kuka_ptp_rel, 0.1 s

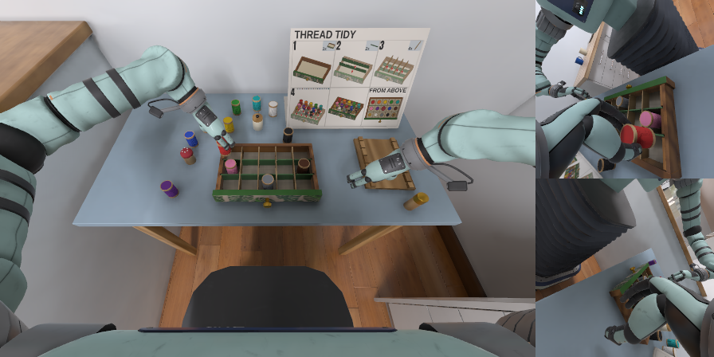R joints 88 95 -99 128 129 -42 -63, 376 -245 109, 24 -3 -97, -16 98 -7, 42, tips 13 12 105, 18 67 105, 3 66 105. L joints 73 53 -61 88 140 -90 -65, 498 126 120, 23 -10 -97, 65 75 7, 28, tips 13 -18 104, 18 -60 106, 4 -59 105. Torso joints 241. Base. Head 0 52. Camera 133 -1 531, 51 0 -86, 0 -100 0

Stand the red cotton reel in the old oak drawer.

R: PTP_REL {A1 -1.61, A2 3.91, A3 0.14, A4 -0.14, A5 1.36, A6 0.45, A7 -2.20}
R: GRIP(42.6)
L: PTP_REL {A1 0.28, A2 -2.11, A3 -0.25, A4 -3.17, A5 0.45, A6 -1.40, A7 -1.79}
L: GRIP(13.4)
